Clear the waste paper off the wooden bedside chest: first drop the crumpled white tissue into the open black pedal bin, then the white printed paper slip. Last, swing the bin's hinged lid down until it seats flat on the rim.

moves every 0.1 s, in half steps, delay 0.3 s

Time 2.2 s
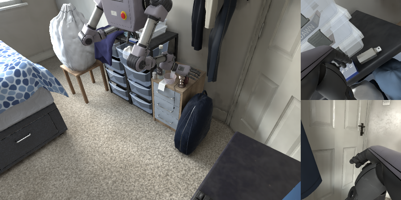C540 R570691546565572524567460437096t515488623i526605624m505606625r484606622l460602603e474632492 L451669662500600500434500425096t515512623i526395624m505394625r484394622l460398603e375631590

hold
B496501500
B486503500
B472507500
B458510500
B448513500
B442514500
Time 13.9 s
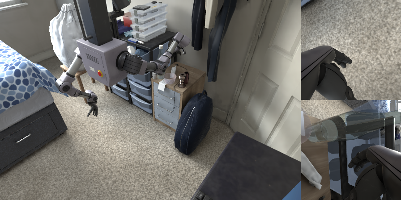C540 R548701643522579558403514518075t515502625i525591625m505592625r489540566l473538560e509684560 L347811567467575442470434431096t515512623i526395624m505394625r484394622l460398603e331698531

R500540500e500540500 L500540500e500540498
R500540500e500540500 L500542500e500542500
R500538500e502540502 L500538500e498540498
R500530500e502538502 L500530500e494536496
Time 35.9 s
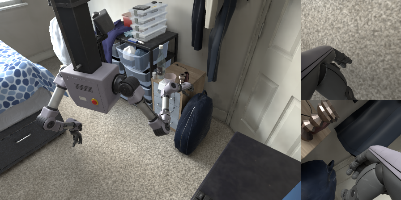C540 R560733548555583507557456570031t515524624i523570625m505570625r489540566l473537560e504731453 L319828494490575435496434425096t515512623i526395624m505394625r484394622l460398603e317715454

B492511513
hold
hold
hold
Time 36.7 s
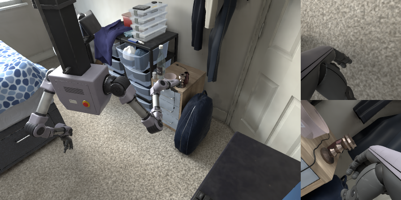C540 R546732556555583511552456573031t515524624i523570625m505570625r489540566l473537560e496730457 L311829485495575434502434425096t515512623i526395624m505394625r484394622l460398603e309715445

hold
R496506505510504506500
R484516506520508515500
R476524510528510521500
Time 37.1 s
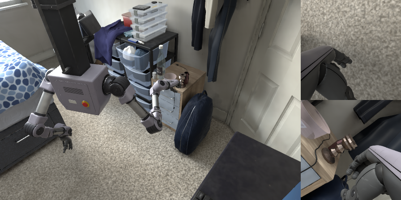C540 R546732556555583511552456573031t515524624i523570625m505570625r489540566l473537560e496730457 L310829485495575434502434425096t515512623i526395624m505394625r484394622l460398603e309715445

R474526511535512525500
R473532513539516532500
R470536514541518537500
R467538517542518539500
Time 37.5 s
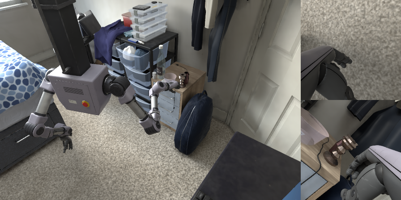C540 R541736559544586524563451561031t515524624i523570625m505570625r489540566l473537560e491733456 L309829484495575434502434425096t515512623i526395624m505394625r484394622l460398603e309715445

R463540517540518543500
R459542515535520545500
R459544515533520546500
R463546517532520548500
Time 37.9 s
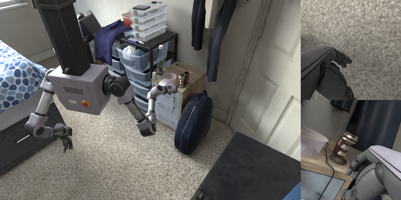C540 R533745563522586547584459535031t515524624i523570625m505570625r489540566l473537560e483737455 L310829484495575434502434425096t515512623i526395624m505394625r484394622l460398603e309715445

R466548518531520550500
R476548516528520551500
R485550515528518551500
R495546517526518548500
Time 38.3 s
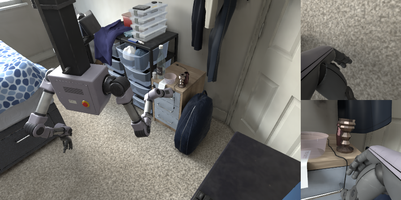C540 R525753567504578562597482517031t515524624i523570625m505570625r489540566l473537560e474741457 L310829485495575434502434425096t515512623i526395624m505394625r484394622l460398603e309715445

R503542525522516542500
R505532539518514534500
R507522551513510525500
R503512549507506514500
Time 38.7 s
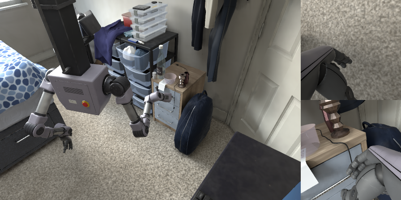C540 R523762571488564576599513504031t515524624i523570625m505570625r489540566l473537560e473742459 L310829484495575434502434425096t515512623i526395624m505394625r484394622l460398603e309715445

R503504540502502505500
R500500520
hold
R501500498500500500500
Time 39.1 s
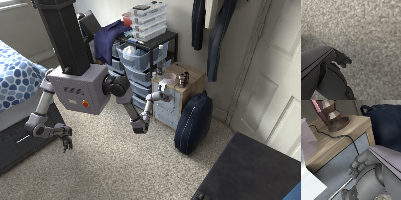C540 R523765581485557580597525501031t515524624i523570625m505570625r489540566l473537560e472743468 L310829485495575434502434425096t515512623i526395624m505394625r484394622l460398603e309715445

hold
R499500502
R491500511
R483502521
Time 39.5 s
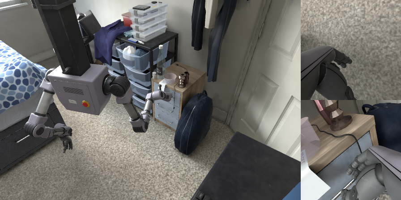C540 R524765581484557580597525501031t515524624i523570625m505570625r489540566l473537560e472743469 L310829484495575434502434425096t515512623i526395624m505394625r484394622l460398603e309715445

R476502531
R470502535
R468496539
R469492537
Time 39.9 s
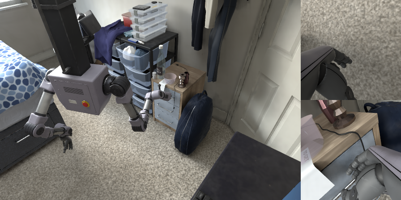C540 R521765585485557580597525501031t515524624i523570625m505570625r489540566l473537560e468744473 L310829484495575434502434425096t515512623i526395624m505394625r484394622l460398603e309715445

R472480531
R475472522
R486468513
R493474506
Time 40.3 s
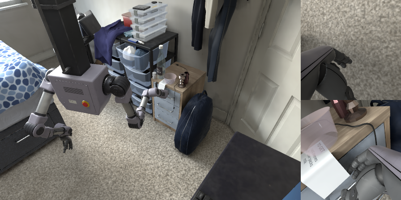C540 R514764592485557580597525501031t515524624i523570625m505570625r489540566l473537560e461745481 L310829485495575434502434425096t515512623i526395624m505394625r484394622l460398603e309715445

R499482502
R500492500
hold
hold
